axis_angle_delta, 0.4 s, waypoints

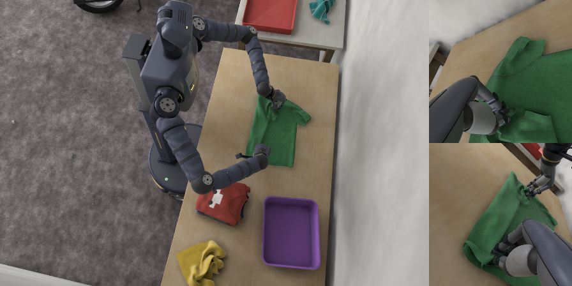R 477 -150 805, 0 3 -100, -1 100 3, 0, tips 14 43 124, 22 53 126, 3 44 124, -13 47 122, -28 49 109. L 525 164 804, -5 -4 -100, -83 -56 7, 0, tips 17 -40 125, 21 -52 126, 8 -50 127, -12 -47 122, -28 -49 109. Base. Camera 469 -887 2382, -13 43 -89, 97 24 -2

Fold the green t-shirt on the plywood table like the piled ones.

right position: -0.1 0.0 0.0; rotation: 1.00 0.00 0.08 0.4; thumb: 0.5 3.4 -1.9; index: -0.4 -2.3 -1.1; middle: 0.2 -0.7 -0.4; ring: 0.0 0.1 0.0; little: 0.0 0.0 0.0
left position: -0.5 0.1 -0.1; rotation: 0.01 0.34 -0.94 0.2; thumb: 0.3 -3.7 -2.0; index: -0.2 2.2 -1.0; middle: -0.3 1.2 -0.7; ring: 0.0 0.0 0.0; little: 0.0 0.0 0.0
base: 0.0 0.0 0.0
